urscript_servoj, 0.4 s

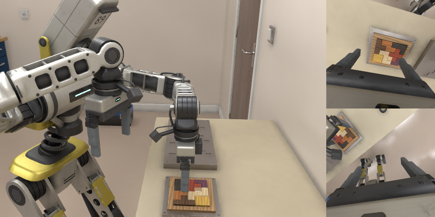R joints 125 50 -95 109 -61 103 -119, 370 -201 273, 0 0 -100, 0 -100 0, 110. L joints 87 3 -80 68 -97 98 -92, 490 -31 109, 0 0 -100, -39 92 0, 110. Torso joints 356. Base. Camera 779 -732 620, -42 83 -37, 89 46 0
servoj([2.1821, 0.8678, -1.6608, 1.8964, -1.0697, 1.7975, -2.0718]) # right
rq_move(0) # right
servoj([1.5175, 0.0488, -1.3876, 1.1851, -1.6934, 1.7179, -1.6141]) # left
rq_move(1) # left
set_torso([0.356])
set_base([0.000, 0.000, 0.0000])

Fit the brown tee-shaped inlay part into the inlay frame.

servoj([1.5700, 0.0361, -1.3599, 1.1639, -1.6587, 1.7655, -1.6167]) # left
